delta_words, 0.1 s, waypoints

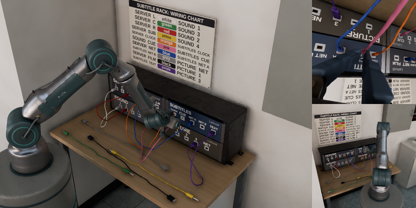R 88 987 1472, 40 52 75, -82 -15 55, 9. Base. Camera 1170, 0 52 85, 100 1 0

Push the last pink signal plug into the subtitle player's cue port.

R right 8 down 3 away 7 cw 2 close 2 B500500500
